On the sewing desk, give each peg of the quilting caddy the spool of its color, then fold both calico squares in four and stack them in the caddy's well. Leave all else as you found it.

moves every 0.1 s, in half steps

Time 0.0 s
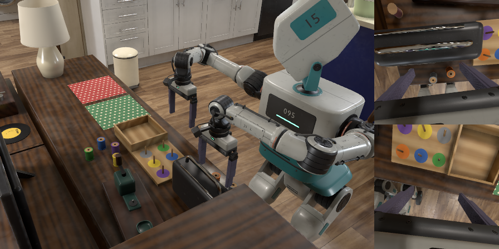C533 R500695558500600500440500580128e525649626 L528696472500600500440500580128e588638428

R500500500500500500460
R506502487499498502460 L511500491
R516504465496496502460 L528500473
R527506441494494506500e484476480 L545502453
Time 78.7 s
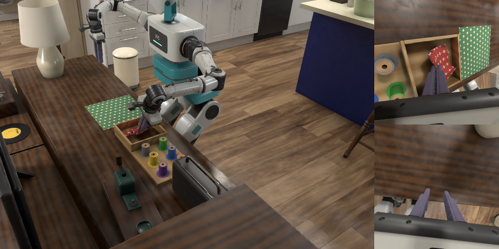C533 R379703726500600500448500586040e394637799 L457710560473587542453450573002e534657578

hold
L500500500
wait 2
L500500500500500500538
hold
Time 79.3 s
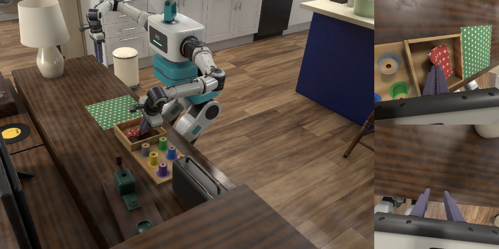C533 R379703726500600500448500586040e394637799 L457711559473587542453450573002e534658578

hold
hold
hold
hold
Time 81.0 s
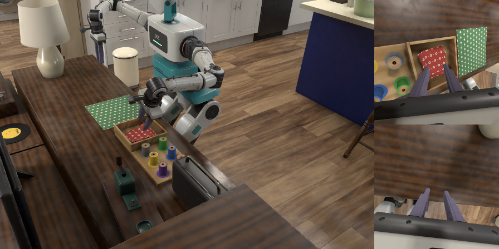C533 R382703721500600500449500586040e392636796 L457701558474588540452453574040e531654578

R554502421e477462425 L432506560487500491500
R560502415e478466414 L426504566487500491500
R560502415e482470411 L424504568487500491500
R559500414498498499500e487472407 L424502568485500490500
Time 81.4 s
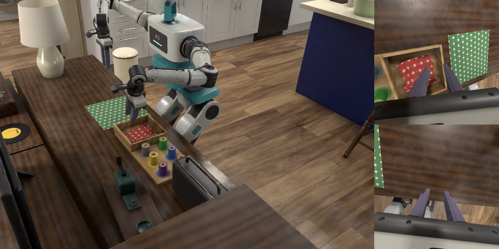C533 R394703703499600500448499586040e388628777 L441702572481593530449464578040e523653577

R560502413e492478404 L426504566485500490500
R562502414e498482401 L426504566486500493500
R560500415e505484401 L424502568486500493500e421480510
R559500414498498499500e512486402 L424502568487500491500e412478517
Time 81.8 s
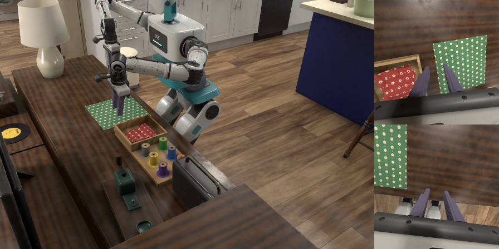C533 R407703684499600501448499585040e387623755 L425703587488597519447477582040e507650578

R559502414e519490402 L426504566487500491500e406482522
R559502414 L427506564487500491500e405484531
R559500414 L427508564486500493500
R559500414 L437520556486500493500
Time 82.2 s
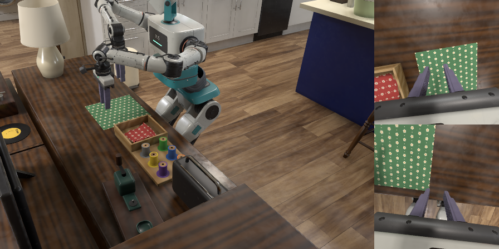C533 R420704666500600501447499585040e392622733 L408704601495600508446490584040e486646585

R559502414498498499500 L449532545488500492500
R560504413e547506414 L463538531490500493500
R558508416e552510417 L476536522492500497500
R550520428e546518430 L488520511496500499500
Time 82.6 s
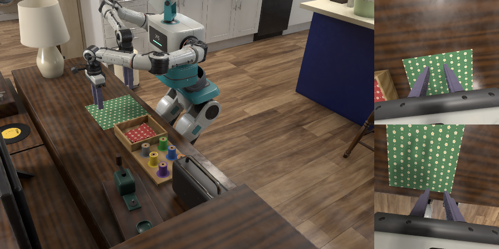C533 R433705647500600501446499584040e403624714 L400712609500600500446500584040e473647592

R541532441e537526443
R529536457e527526458
R519534472e519522472
R507522486 L500500500
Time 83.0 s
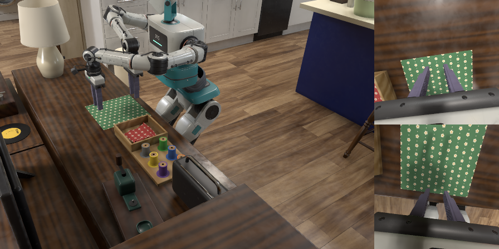C533 R440712637500600501446500584040e409629703 L399713609500600500446500584040e472648593

R501508496500498500500
R500500500
hold
R500502500 L500504500
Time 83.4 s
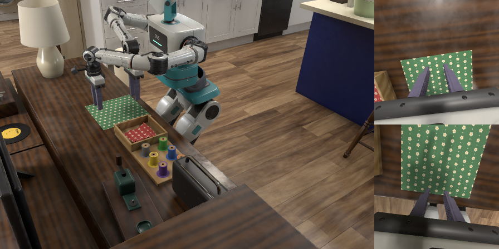C533 R441713636500600501446499584040e410630703 L399713609500600500446500584040e472648593

R498522499 L500524500
R497542501 L500544500
R500550500498500499500 L502550501
R500544500 L502544501
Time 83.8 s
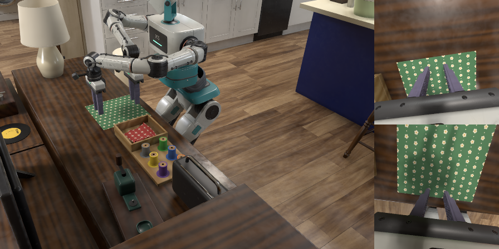C533 R440720636500600500446500584040e409634702 L399720610500600500446500584040e472652592

R502534501 L500532500
R500522500 L500522500e500504500
R500510500 L500510500
L500504500
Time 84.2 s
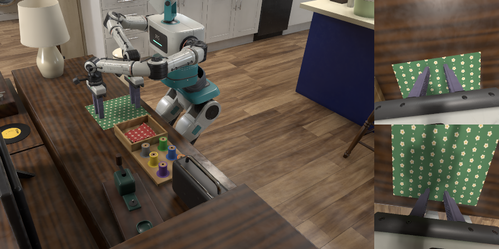C533 R440725636500600500446500584040e408636701 L400725609500600500446500584040e472653592

R500504500
hold
R500504500500500500460 L500504500500500500490
L500506500500500500490
R500506500 L500506500500500500490
L500506500500500500490
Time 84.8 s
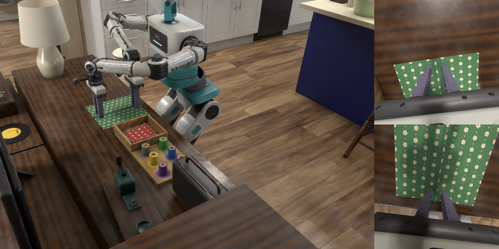C533 R440725636500600500446500584015e409636701 L399725610500600500446500584030e472653592

L500506500500500500490
L500506500501500498490
hold
L500506500500500500490
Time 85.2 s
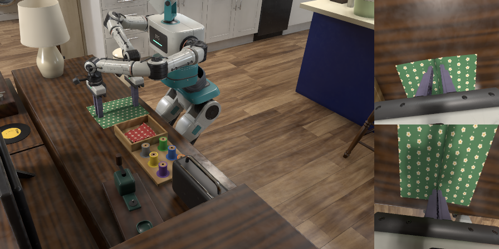C533 R440725636500600500446500584002e409636701 L399725610500600500446500584021e472653592

L500506500500500500490
L500506500500500500490
L500506500500500500490
hold
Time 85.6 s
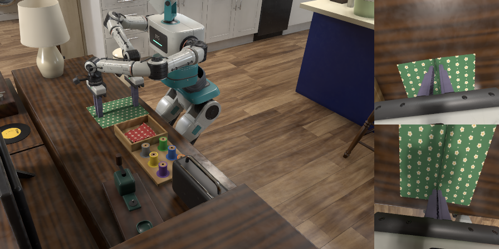C533 R440725636500600500446500584002e409636701 L399725610500600500446500584011e472653592

L501506498500500500495
L501506498501500498495
L501506498501500498495
hold
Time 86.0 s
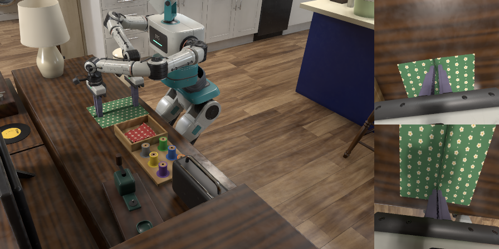C533 R440725636500600500446500584002e409636701 L399725610500600500446500584005e472653592

hold
hold
hold
R500482500e503484502 L500484500
R500456500 L500458500
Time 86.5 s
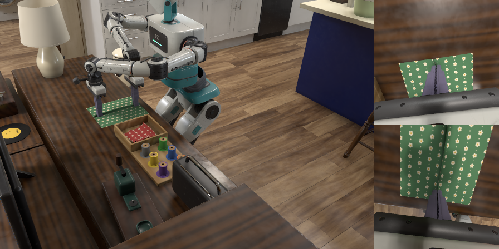C533 R440724636500600500446500584002e409635701 L400724609500600500446500584002e472653592

R500432500 L500430500
R500420500 L500420500
R500416500 L500416500
R500420500e511462512 L500418500
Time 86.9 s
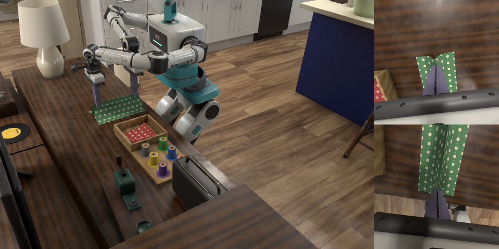C533 R440707636500600500446500584002e409628704 L399708609500600500446500584002e473646593

R500432500 L500432500e498460511
R500448500 L500450500e499470509
R500474500 L500474500
R500492500 L499492502
